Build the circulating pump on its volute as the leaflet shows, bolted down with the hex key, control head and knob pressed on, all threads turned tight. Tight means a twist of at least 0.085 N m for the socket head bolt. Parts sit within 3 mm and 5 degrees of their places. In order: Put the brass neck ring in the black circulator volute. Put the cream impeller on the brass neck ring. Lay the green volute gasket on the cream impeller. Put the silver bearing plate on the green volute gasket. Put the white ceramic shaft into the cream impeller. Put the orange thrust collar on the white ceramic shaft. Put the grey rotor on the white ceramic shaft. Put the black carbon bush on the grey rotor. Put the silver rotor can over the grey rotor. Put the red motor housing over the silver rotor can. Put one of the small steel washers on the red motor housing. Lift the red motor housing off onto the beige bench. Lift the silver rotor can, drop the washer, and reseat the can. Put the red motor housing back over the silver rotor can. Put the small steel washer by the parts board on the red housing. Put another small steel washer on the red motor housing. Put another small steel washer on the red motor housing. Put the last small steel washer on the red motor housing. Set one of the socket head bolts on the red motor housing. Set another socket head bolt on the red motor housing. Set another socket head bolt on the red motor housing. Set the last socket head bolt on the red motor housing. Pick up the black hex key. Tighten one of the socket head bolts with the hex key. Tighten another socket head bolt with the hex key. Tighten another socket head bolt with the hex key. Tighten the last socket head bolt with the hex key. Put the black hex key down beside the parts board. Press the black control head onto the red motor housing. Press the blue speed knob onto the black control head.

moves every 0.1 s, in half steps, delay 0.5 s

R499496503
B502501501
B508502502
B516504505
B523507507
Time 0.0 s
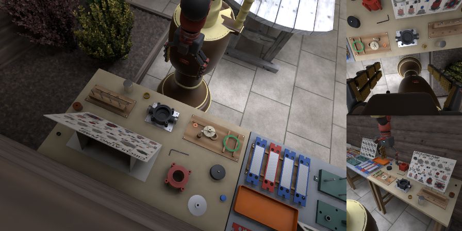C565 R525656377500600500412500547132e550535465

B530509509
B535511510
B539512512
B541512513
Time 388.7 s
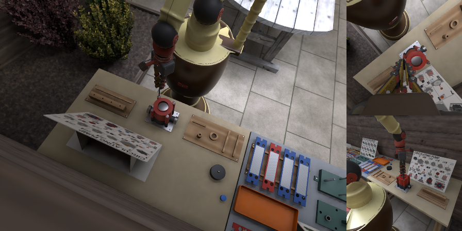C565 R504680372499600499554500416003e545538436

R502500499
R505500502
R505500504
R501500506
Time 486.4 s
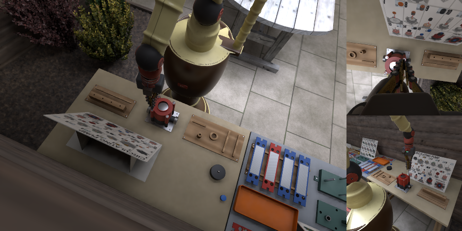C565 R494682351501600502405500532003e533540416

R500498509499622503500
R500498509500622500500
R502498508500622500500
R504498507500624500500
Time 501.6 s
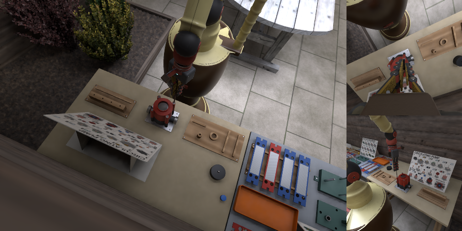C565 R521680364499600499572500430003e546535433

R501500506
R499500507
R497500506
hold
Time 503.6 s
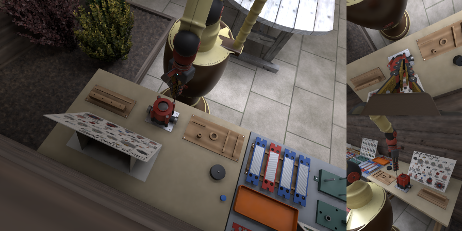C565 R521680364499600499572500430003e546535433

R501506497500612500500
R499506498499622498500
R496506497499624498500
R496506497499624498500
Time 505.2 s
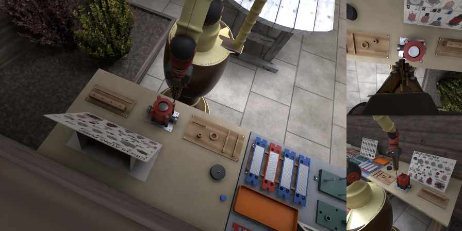C565 R520680362501600502406501535003e545536429

R498506510499626503500
R499506512501624502500
R501506511500624500500
R503506510500624500500
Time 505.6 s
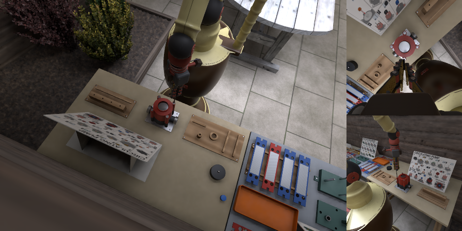C565 R519680363502600500467500594003e544536430

R504506507501622502500
R503506505503606501500
R503506505502584499500
R501506506500550500500
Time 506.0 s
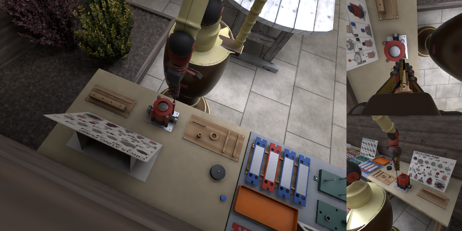C565 R519680364502600499553500585003e545536432

hold
R500506504
hold
R499504503
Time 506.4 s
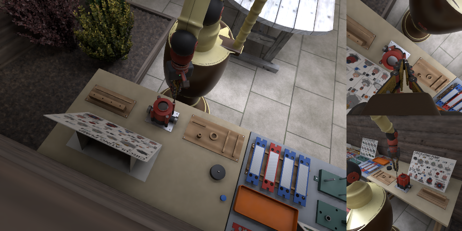C565 R520680364500600498598500521003e546535433

R498496505500494500500
R498488505500484500500
R497486504500460500500
R496490502500434500500
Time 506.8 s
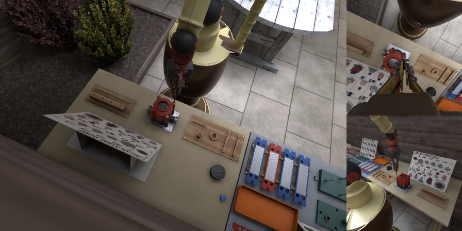C565 R520680364500600498600500507003e546535433

R494496501501408502500
R494498501501390502500
R495498498500380500500
R496498497500378500500
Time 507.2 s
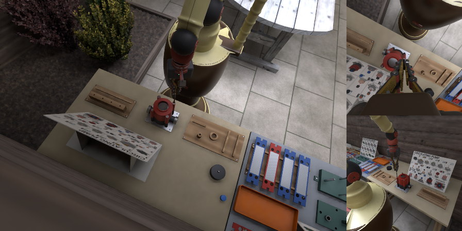C565 R520679364500600498599500515003e546535434

R496498497500378500500
R498498496500380500500
R499498498500380500500
R501498497500378500500
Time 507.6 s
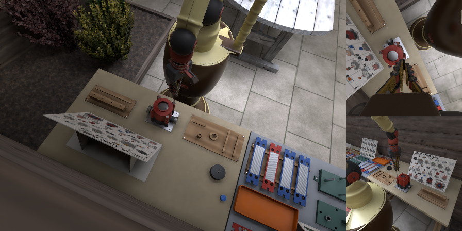C565 R519679364501600499566500575003e546535434

R502498499498378501500
R502498499498378501500
R503498501501378502500
R504498500501378502500
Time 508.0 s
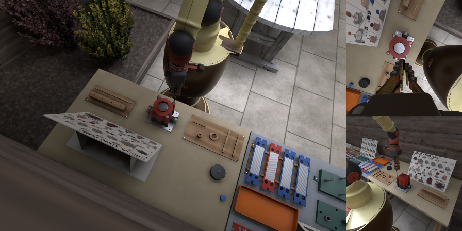C565 R519679363502600500485500599003e545535432

R504498500500378500500
R505498502500378500500
R505498504500380500500
R505498504498380501500
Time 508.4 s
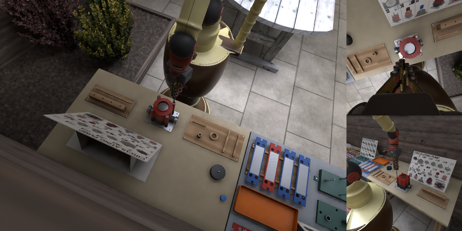C565 R519679362501600500414501552003e545536431

R503498505498378501500
R502498508500378500500
R502498508501378502500
R499498507501378502500
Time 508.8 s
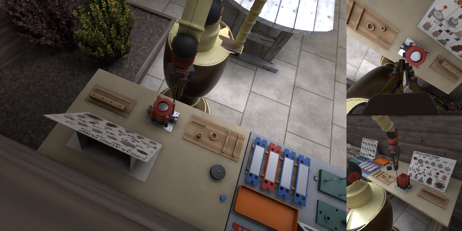C565 R520679362500600501406500467003e545536431

R499496507498378501500
R497496508500382500500
R497498508500396500500
R497500506500418500500
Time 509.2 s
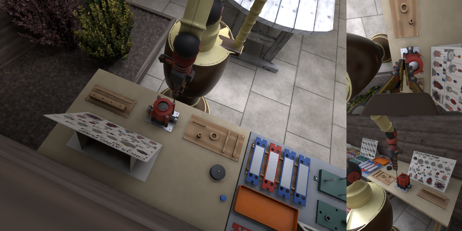C565 R521680363499600500465500406003e546535432

R498504505500452500500
R500506504500482500500
R499504503
hold
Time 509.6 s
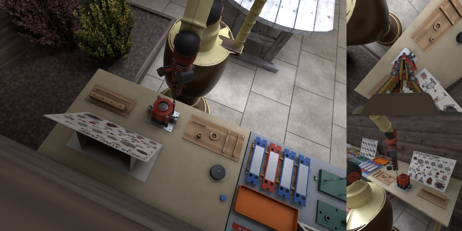C565 R521680364499600499548500412003e546535433

hold
R499500503
R499498503
hold
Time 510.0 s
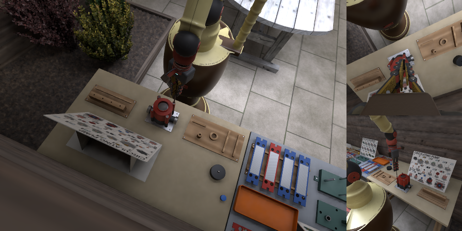C565 R521680364499600499572500430003e546535433

R501498502
hold
R502498504
R501498506
R499498507
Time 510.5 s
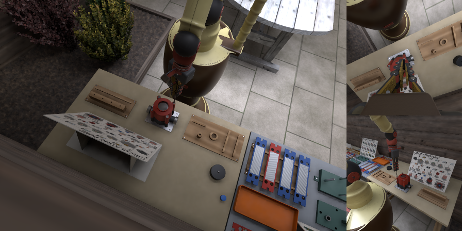C565 R521680364499600499572500430003e546535433

R497498506
R496498505
R495498503
R496498500
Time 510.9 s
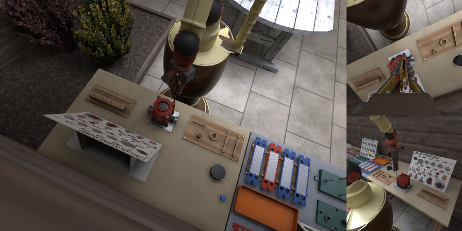C565 R521680364499600499571500430003e546535433

R497498499
R499498498
R502498499
R503498501
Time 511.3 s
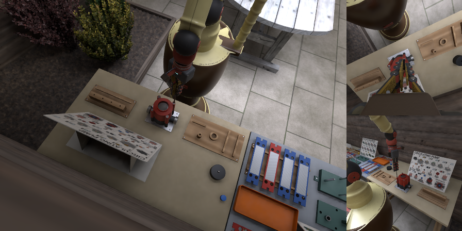C565 R521680364499600498571499430003e546535434

R502498504
R500498504
R498502505
R497504504
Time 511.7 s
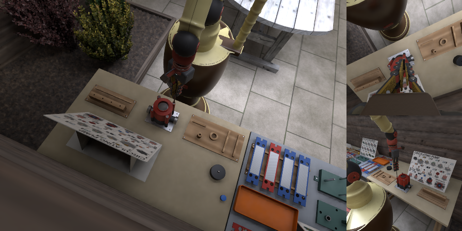C565 R521680364500600499571500430003e546535432

hold
hold
R499504503500530500500
R501504502500564500500
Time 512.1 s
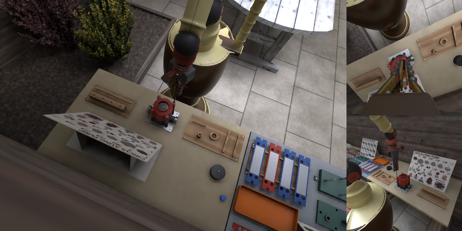C565 R521680364499600499571500430003e546535433

R500504500500596500500
R499504498500614500500
R498504496499622498500
R496504497500624500500
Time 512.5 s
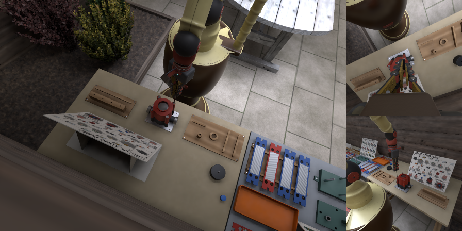C565 R521680364499600499571500430003e546535433

R496504497500624500500
R495504498500624500500
R493504499498624501500
R492504502498624501500
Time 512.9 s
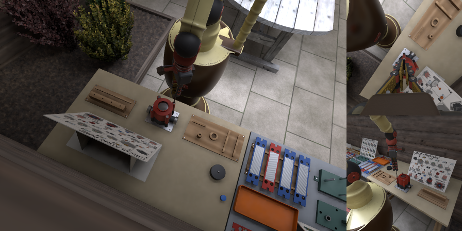C565 R522680363499600500518500402003e546535432

R492504502498624501500
R492504502500626500500
R493504504500626500500
R492504506500624500500
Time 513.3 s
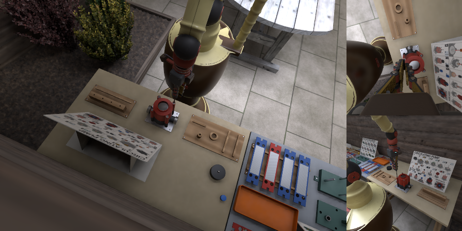C565 R521680362500600501435501424003e545536430

R493504508498624501500
R493504508498624501500
R496504509501624502500
R496504509500624500500
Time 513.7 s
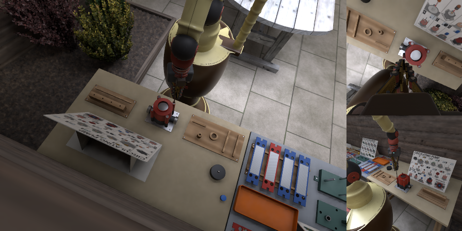C565 R520680362501600501400501502003e545536429

R497504508500626500500
R498504510500626500500
R500504509501624502500
R500504509501624502500
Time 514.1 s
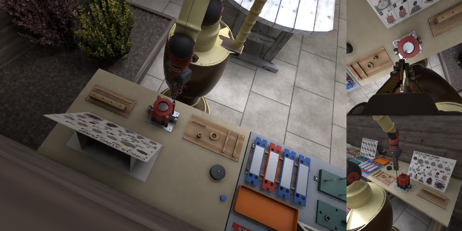C565 R519680362502600500439501579003e545536430

R502504508502624499500
R502504508502622499500
R504504507500606500500
R503504505500586500500
